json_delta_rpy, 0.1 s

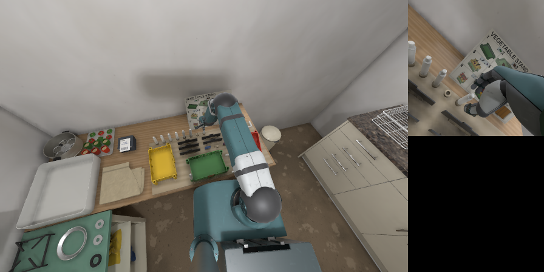R 673 137 173, -1 0 -100, 98 19 -1, 38, tips 15 20 125, 24 73 126, 7 73 125. Base. Head -4 58. Camera 9 169 1080, 53 -3 -84, -6 -100 0

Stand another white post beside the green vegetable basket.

{"arm": {"position": {"x": 8.6, "y": -2.3, "z": -9.7}}}
